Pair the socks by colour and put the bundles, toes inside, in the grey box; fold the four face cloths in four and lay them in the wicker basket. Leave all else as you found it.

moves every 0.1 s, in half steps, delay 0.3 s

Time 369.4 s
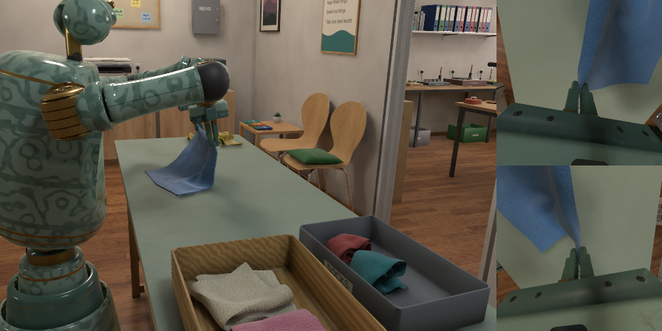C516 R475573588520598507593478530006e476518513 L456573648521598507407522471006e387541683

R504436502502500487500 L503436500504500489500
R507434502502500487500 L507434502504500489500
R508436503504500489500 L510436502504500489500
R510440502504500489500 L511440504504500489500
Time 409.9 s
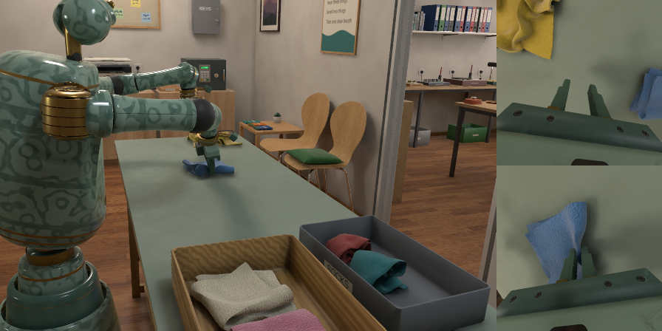C516 R470610631505592539532535412009e467545538 L446586704511599511532507406035e369545686

R497506500
hold
hold
R497490503503500503500
R495476507505500503500
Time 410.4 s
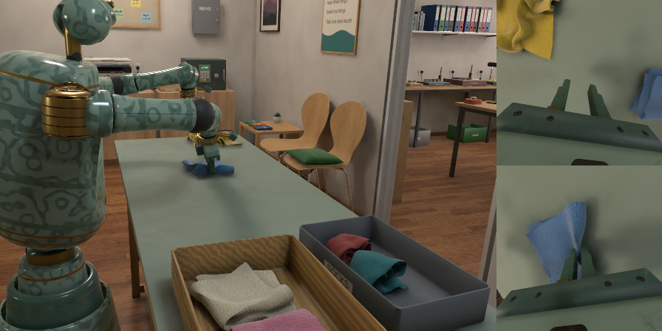C516 R470610631506592539532535412009e467544538 L446586704511599511532507405035e369545686

R495466507507498502500
R497458505507498502500
R498456504508498503500
R498456504508498503500
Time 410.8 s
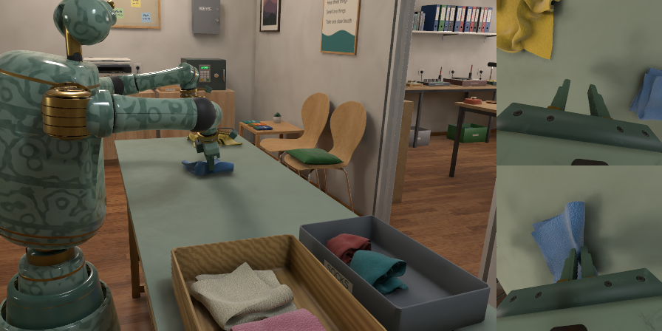C516 R469606632504591542533538414008e468543537 L446586704511599511532507405035e369545686

R498452504510500502500
R496450501511500504500
R494448500511498504500
R496444501511498504500
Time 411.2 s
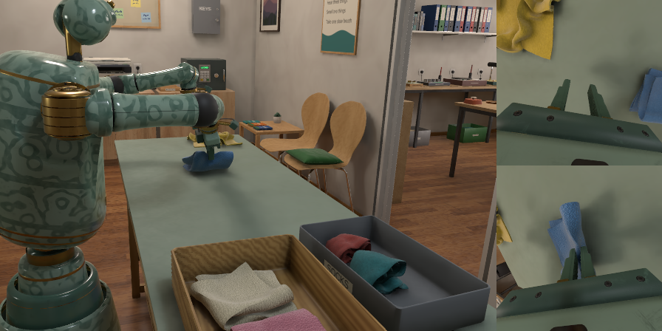C516 R469596633502588548533544416008e470539535 L446586704511599511532507405035e369545686

R493444501511498504500
R493446498511498504500e508474482
R495446491511498504500
R495448483510500502500
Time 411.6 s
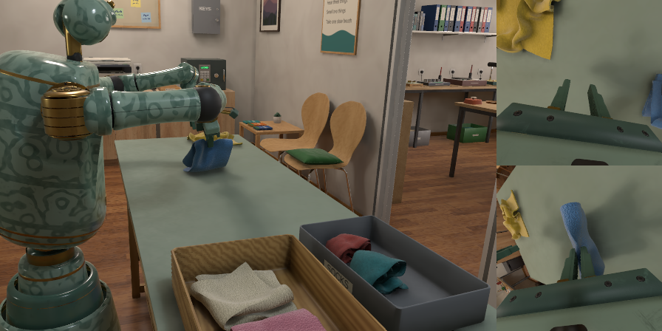C516 R468585634500584554533551421008e472535531 L446586704511599511532507405035e369545686

R499448474510502502500
R499446466511502504500
R498448459510500505500
R500454457508500503500
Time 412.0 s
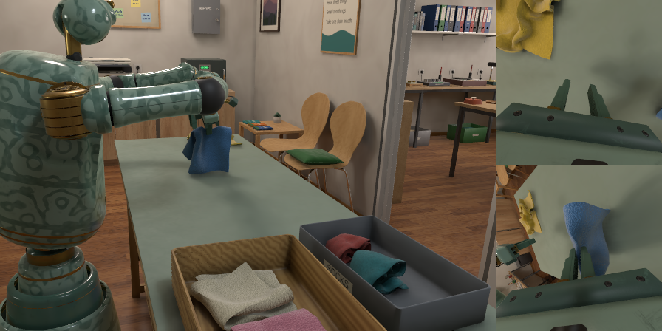C516 R467573630499580561532558425008e475529524 L446586704511599511532507405035e369545686

R499470472
hold
R500498500501500502500
hold
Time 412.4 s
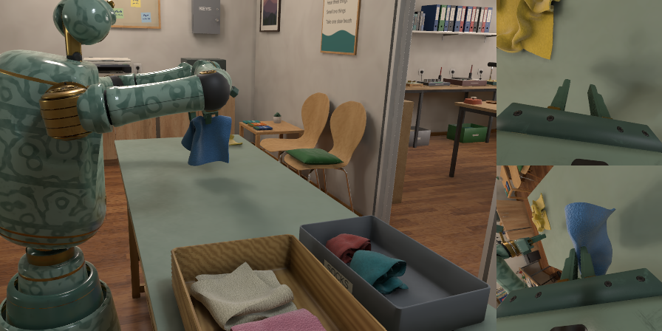C516 R467564622498576565530563428008e478526514 L446586704511599511532507405035e369545686

hold
hold
R497500500
hold
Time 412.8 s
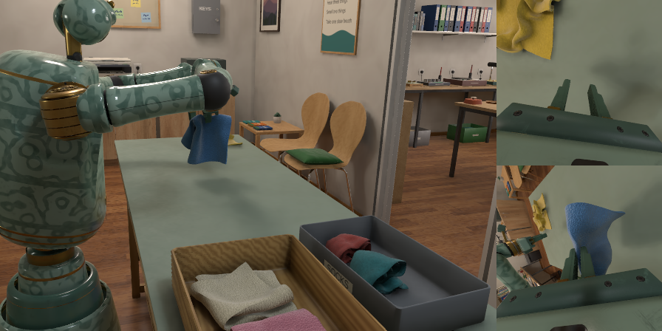C516 R468564622497576565530563428008e478526514 L446586704511599511532507405035e369545686

hold
hold
hold
hold
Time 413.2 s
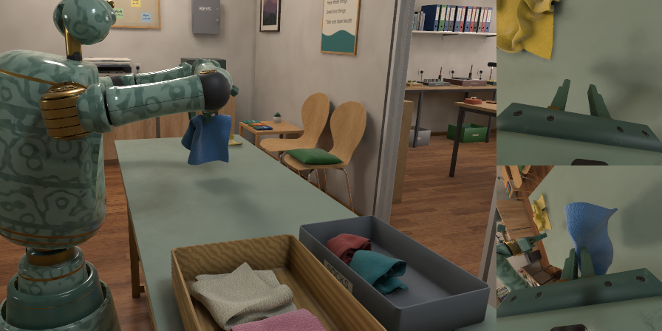C516 R467564622497576565530563428008e478526514 L446586704511599511532507405035e369545686

hold
hold
hold
hold
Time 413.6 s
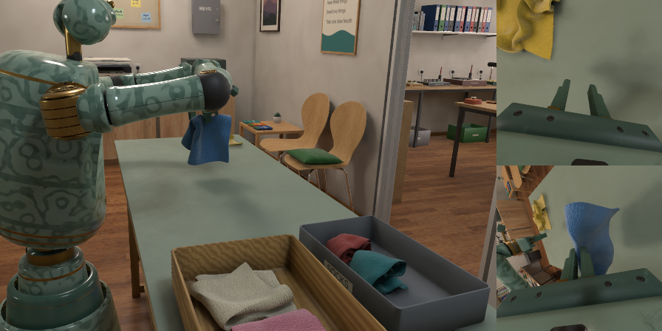C516 R467564622497576565530563428008e478526514 L446586704511599511532507405035e369545686

hold
hold
hold
hold
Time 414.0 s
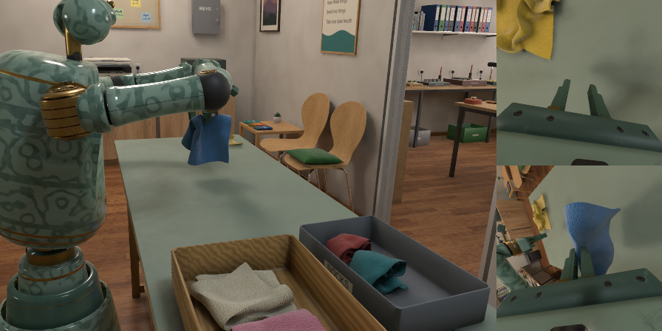C516 R467564622497576565530563428008e478526514 L446586704511599511532507405035e369545686

hold
hold
hold
hold
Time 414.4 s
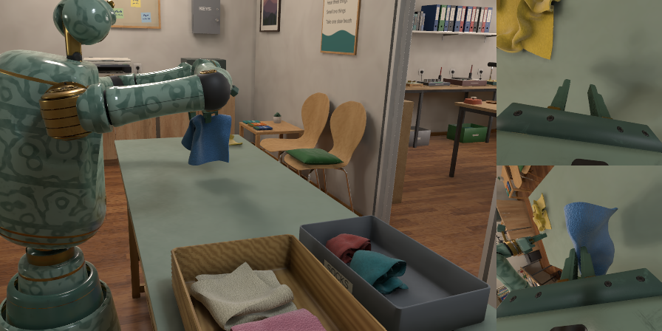C516 R467564622497576565530563428008e478526514 L446586704511599511532507405035e369545686

hold
hold
hold
hold
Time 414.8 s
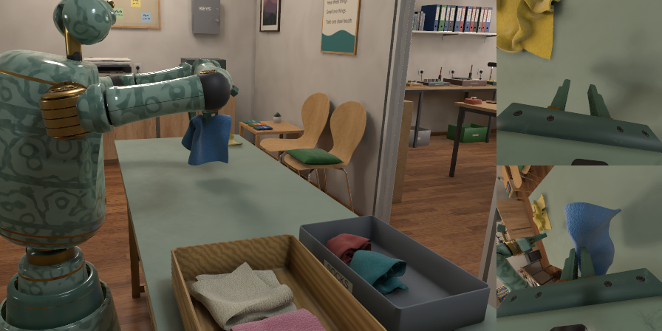C516 R467564622497576565530563428008e478526514 L446586704511599511532507405035e369545686

hold
hold
hold
hold
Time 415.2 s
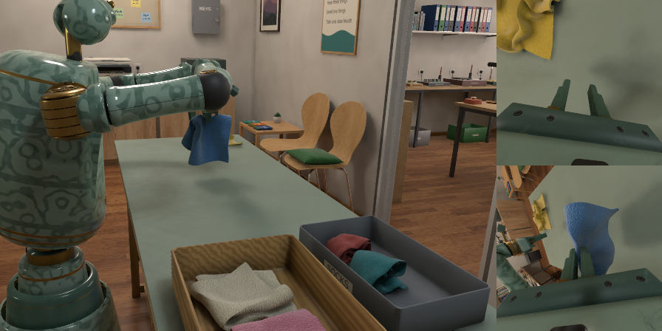C516 R467564622497576565530563428008e478526514 L446586704511599511532507405035e369545686

hold
R508490464500508500500
R516484427497514500500
R518480412497516500500
R520482413496516501500
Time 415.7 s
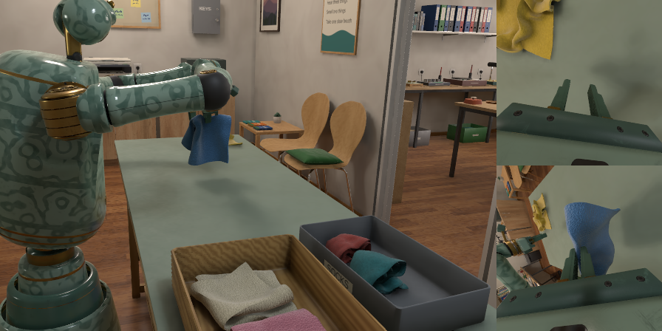C516 R467564622498576565529563428008e478525511 L446586704511599511532507405035e369545686

R521482415494516500500
R522482416494518500500
R522484416494518500500
R524484415494518500500
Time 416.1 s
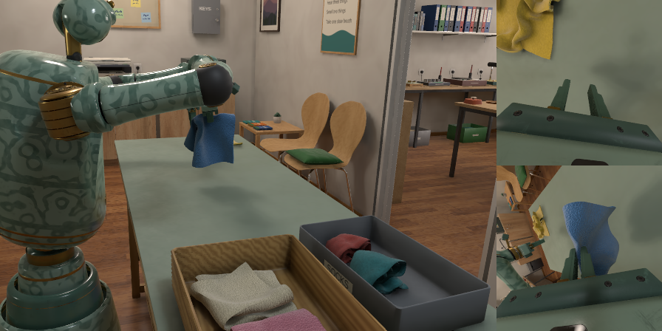C516 R472560603506577564521561424008e479519494 L446586704511599511532507405035e369545686

R524486415494518500500
R525486417494518500500
R525486417494518500500
R525488417494518500500
